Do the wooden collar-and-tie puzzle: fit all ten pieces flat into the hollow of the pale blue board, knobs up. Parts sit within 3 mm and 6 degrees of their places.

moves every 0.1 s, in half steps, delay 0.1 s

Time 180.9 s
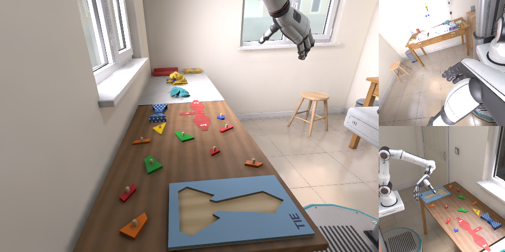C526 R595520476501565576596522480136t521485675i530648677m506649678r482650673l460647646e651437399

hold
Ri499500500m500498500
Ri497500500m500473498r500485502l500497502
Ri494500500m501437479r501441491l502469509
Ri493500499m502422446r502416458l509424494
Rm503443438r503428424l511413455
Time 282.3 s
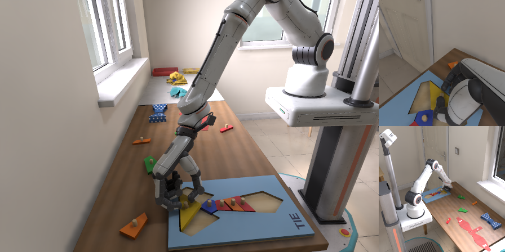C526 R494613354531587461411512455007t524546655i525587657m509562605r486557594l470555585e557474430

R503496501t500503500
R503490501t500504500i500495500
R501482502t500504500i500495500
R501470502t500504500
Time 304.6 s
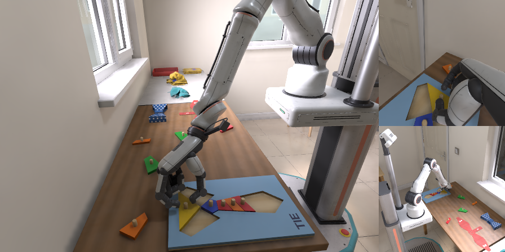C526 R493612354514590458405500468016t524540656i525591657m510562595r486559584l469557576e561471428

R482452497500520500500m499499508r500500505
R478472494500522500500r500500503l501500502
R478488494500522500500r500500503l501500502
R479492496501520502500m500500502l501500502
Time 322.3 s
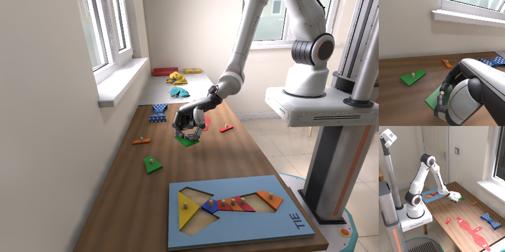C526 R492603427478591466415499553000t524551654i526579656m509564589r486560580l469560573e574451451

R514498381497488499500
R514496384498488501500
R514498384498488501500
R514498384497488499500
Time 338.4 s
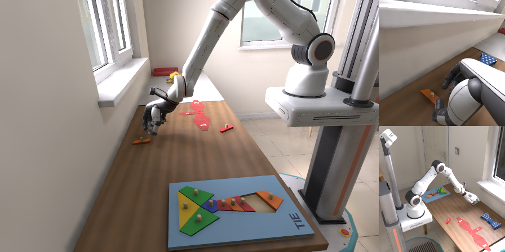C526 R447608458463590478448500585014t524541654i524592656m509562605r486557594l470556584e553469456

R492504498
R482514497
R475526493
R472534491t500502500i500497500
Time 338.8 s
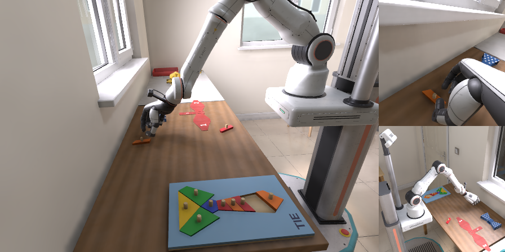C526 R444610457463590478448500585014t524541654i524592656m509562605r486557594l470556584e551471456

R477530492t500505500i501495500
R488520495
R496508498i501495500
Rt500502500i500495500
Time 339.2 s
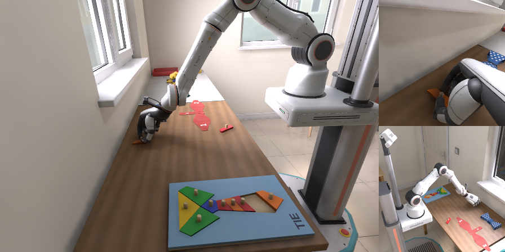C526 R440617455464590478448500585008t525546654i525588657m509562605r486557594l470556584e547478454

Ri500495500
Rt500502500i500495500
Rt500503500i501495500
Rt500504500i501495500
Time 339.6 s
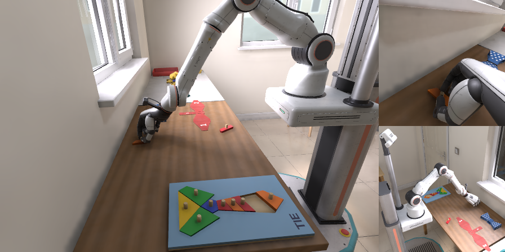C526 R440617455463590478448500585003t525548654i526582657m509562605r486557594l470556584e546478454

Rt500504500i501495500
Rt500500499i500499499
R501492502t500502498i500497497m500500498r500500498l500500499
R501484502t501505497i501495496m500499495r500500496l500500496
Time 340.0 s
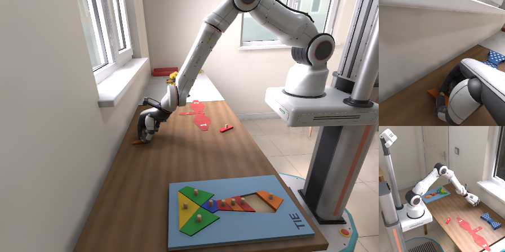C526 R440617455463590478448500585000t524549654i526579657m509562605r486557594l470556584e546478454

R503470501t501506498i501494497r500500496l501501496
R503464501t501506498i501494498m500500495r500500496l501501496
R503468501m500500495r500500496l501501496
R501480502t501506498r500501496
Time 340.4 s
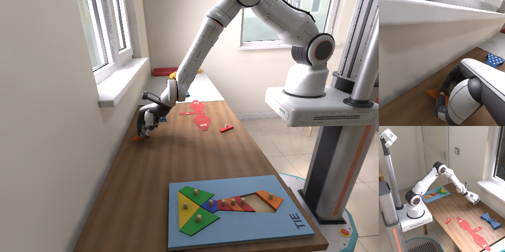C526 R440610455463590478448500585000t525550654i526578656m509561599r486557589l470557580e549475455

R501490502i501494497m500500496r500501496l500501497
Rm500500496r500501496l500501497
hold
Rm500500496r500501496l500501497
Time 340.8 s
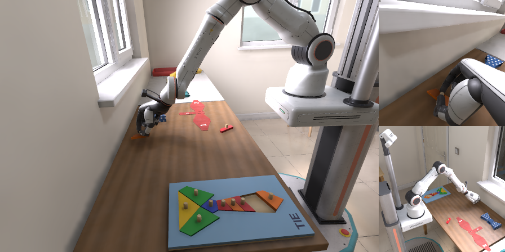C526 R440609456463590478448500585000t525550654i526578657m510561594r486558584l470558575e550473455

R503496501
R503486498500498500500m500501497r500501497l500501498
R508474493500496500500m500502498r499502498
R525470479500488500500
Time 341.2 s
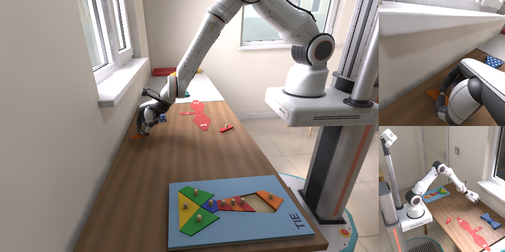C526 R440607455463590477447500585000t525550654i526578657m510562590r486559580l469559573e550472455

R544474461500478500500
R559484445500470500500
R569494435500464500500
R572500433497462499500
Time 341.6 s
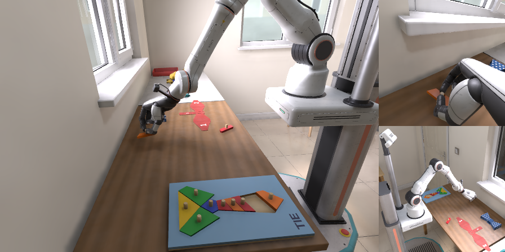C526 R451602445468590472433499574000t525550654i526578657m510563589r485560580l469559572e557465454

R573500430497462499500
R578498427497460499500
R581498424497456499500
R583498420499454498500
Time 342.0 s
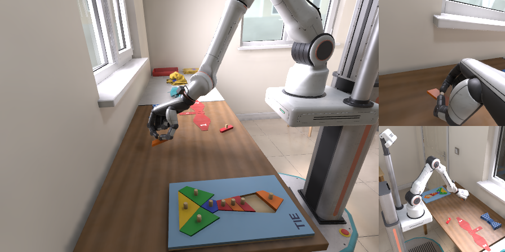C526 R465603431476590465416499555000t525550654i526578657m510563589r485560580l469559572e563459452

R584498417499454498500
R586498416496454498500
R586500416496454498500
R585498414497454499500
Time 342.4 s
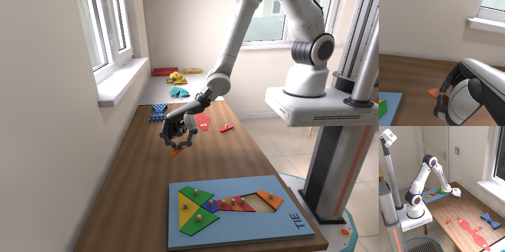C526 R487603411491591459402499520000t525550654i526578657m510563589r485560580l469559572e569455450

R586498416497454499500
R586498413496454498500
R585498414496454498500
R584498417496454498500
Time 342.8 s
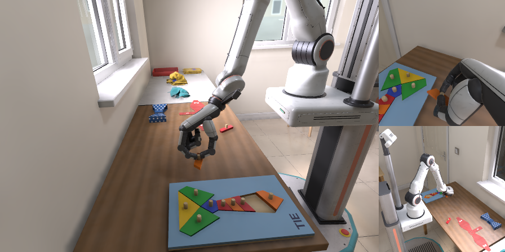C526 R506603392505591459401500487000t525550654i526578657m510563589r485560580l469559572e573453446

R586498416496454498500
R584498417497454499500
R583498415497454499500
R583498415496456498500
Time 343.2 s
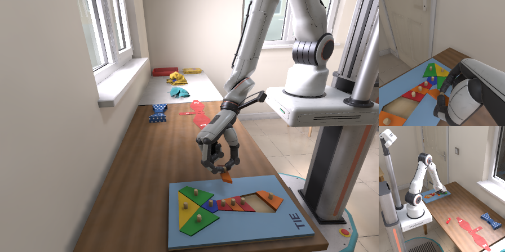C526 R525603374519591463411500454000t525550654i526578657m510563589r485560580l469559572e576452440

R579502420498458497500
R564516435499464498500
R546530452497474499500
R525534476497486499500
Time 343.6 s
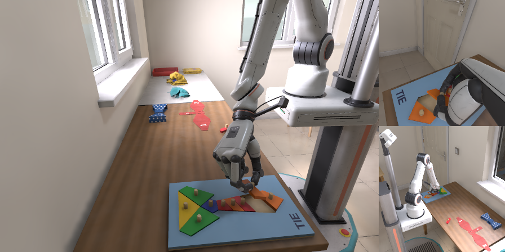C526 R541605359529591471428501431000t525550654i526578657m510563589r485560580l469559572e578454433

R509528492
R499514498
hold
hold
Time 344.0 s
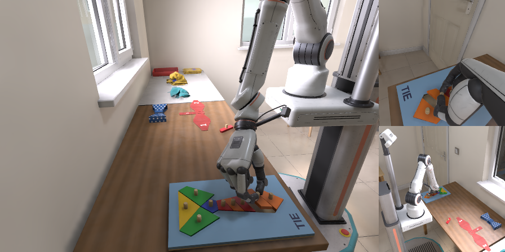C526 R543611357531591471431501428000t525550654i526578657m510563589r485560580l469559572e574459428

R501498502
hold
R501502502498500501500
R500504504
R500504504498500501500
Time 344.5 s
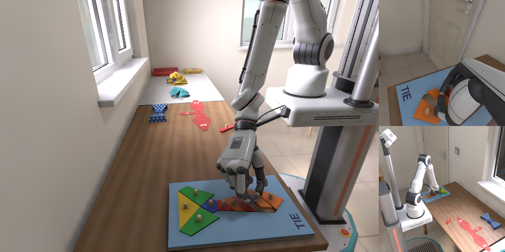C526 R543611357530591471431500428000t525550654i526578657m510563589r485560580l469559572e574459428

R501504502
R501508502498500501500
R499512503
R497512502
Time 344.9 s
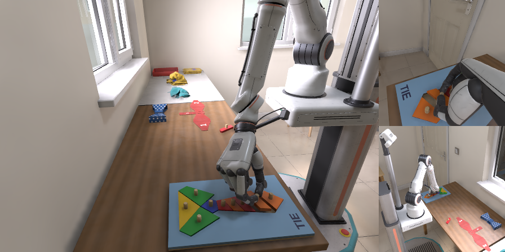C526 R543613357530591470431499428000t525550654i526578657m510563589r485560580l469559572e573461428

R491508501
R489506502
R489502502
hold
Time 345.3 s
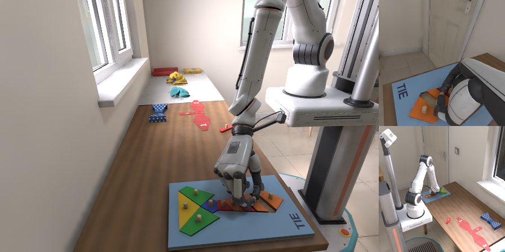C526 R541615357530590470431499428000t525550654i526578657m510563589r485560580l469559572e570463427

hold
hold
hold
R501500502t500504499i501495498r500501499
Rt500501499i500498499
